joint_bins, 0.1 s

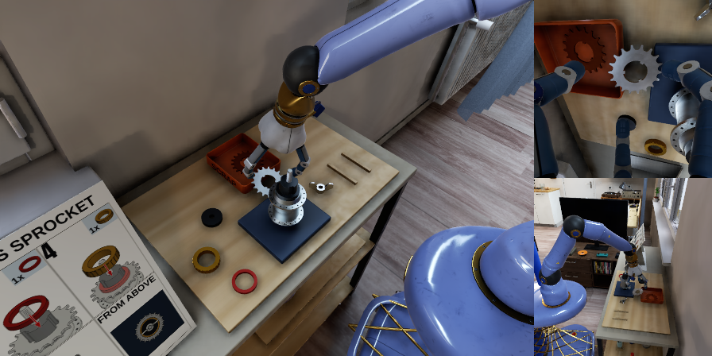R joints 28 29 41 107 -37 42 -99, 561 19 98, 26 -6 -96, -64 73 -22, 88, tips 0 -52 147, 45 26 147, -45 26 147. Torso joints 405. Camera 311 477 635, 32 -58 -75, -86 -51 2

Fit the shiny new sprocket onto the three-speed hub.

127 129 127 129 127 126 129 160 128 128 128 128 128 128 128 128 128 128
